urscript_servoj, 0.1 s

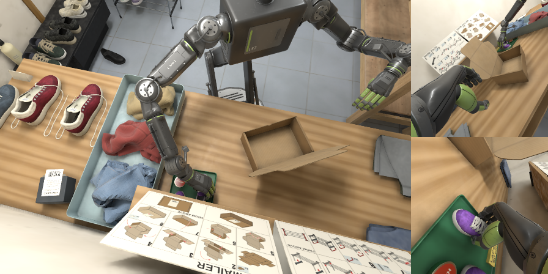R joints 63 64 -82 72 119 -39 -86, 550 -404 35, 32 -13 -94, 42 91 1, 37, tips 16 20 124, 21 73 125, 4 71 125, -13 69 121, -28 68 109. L joints 14 49 17 107 101 -85 -42, 422 307 233, 20 -36 -91, -45 79 -41, 49, tips 15 -15 124, 21 -79 125, 4 -79 125, -12 -80 121, -27 -81 109. Torso joints 432. Base. Camera 685 -418 1078, -33 9 -94, 29 96 -1
servoj([1.0936, 1.1223, -1.4275, 1.2563, 2.0850, -0.6800, -1.5040]) # right
rq_move(158) # right
set_thumb([0.016, 0.020, 0.124]) # right
set_index([0.021, 0.073, 0.125]) # right
set_middle([0.004, 0.071, 0.125]) # right
set_ring([-0.013, 0.069, 0.121]) # right
set_little([-0.028, 0.068, 0.109]) # right
servoj([0.2454, 0.8583, 0.2968, 1.8735, 1.7574, -1.4908, -0.7261]) # left
rq_move(124) # left
set_thumb([0.015, -0.015, 0.124]) # left
set_index([0.021, -0.079, 0.125]) # left
set_middle([0.004, -0.079, 0.125]) # left
set_ring([-0.012, -0.080, 0.121]) # left
set_little([-0.027, -0.081, 0.109]) # left
set_torso([0.432])
set_base([0.000, 0.000, 0.0000])

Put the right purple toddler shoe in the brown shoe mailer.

servoj([1.1065, 1.1320, -1.4274, 1.2706, 2.0735, -0.6890, -1.4860]) # right
rq_move(198) # right
set_thumb([0.016, 0.033, 0.122]) # right
set_index([0.020, 0.064, 0.123]) # right
set_middle([0.004, 0.067, 0.124]) # right
set_thumb([0.016, -0.015, 0.124]) # left
set_ring([-0.012, -0.080, 0.122]) # left
set_base([0.000, 0.000, -0.0001])
